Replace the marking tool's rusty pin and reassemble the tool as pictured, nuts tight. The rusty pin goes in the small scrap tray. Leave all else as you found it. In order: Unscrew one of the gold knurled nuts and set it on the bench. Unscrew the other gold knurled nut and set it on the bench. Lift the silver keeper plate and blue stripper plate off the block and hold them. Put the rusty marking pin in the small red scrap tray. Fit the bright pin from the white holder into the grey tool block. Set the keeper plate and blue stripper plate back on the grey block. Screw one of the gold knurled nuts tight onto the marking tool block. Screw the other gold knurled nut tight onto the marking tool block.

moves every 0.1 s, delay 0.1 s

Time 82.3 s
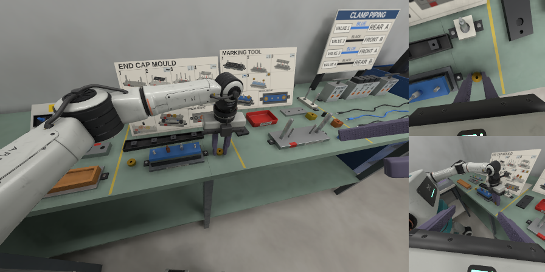C544 R566545284414547521541538583128e634529196 L515607330500600501599500512028e447540299 E502544

hold
hold
hold
hold
hold
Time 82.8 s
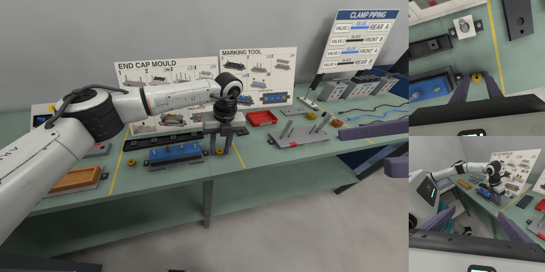C544 R566546284414547521541538583128e634529196 L515608330500600500599500511043e447540299 E502544

L500494500
L500483500
L500470500
L500459500
L497458499502503499522
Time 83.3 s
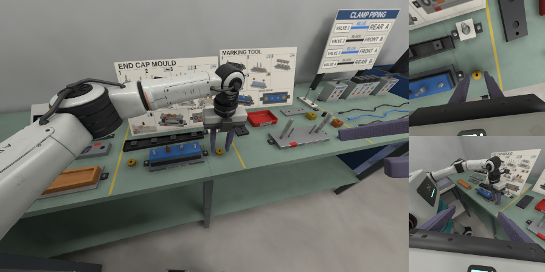C544 R566545284414547521541538583128e634529196 L515598330500600500599500512043e447534299 E502544

L490463499505509497500
L481473499507516494500
L475486499510522492500
L471495498512525491500
L470499497513527491500
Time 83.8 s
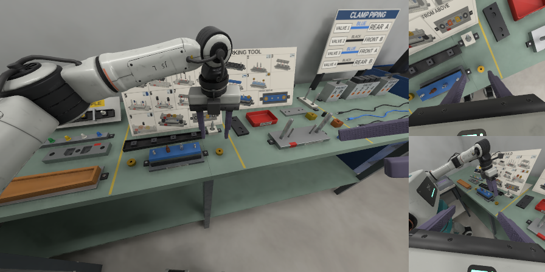C544 R566545284414547521541538583128e634529196 L504583330514598515597489478065e424530297 E502544

L471500497513527490500
L472501496513527490500
L471500495512527491500
L471500495512527491500
L471500495513527491500
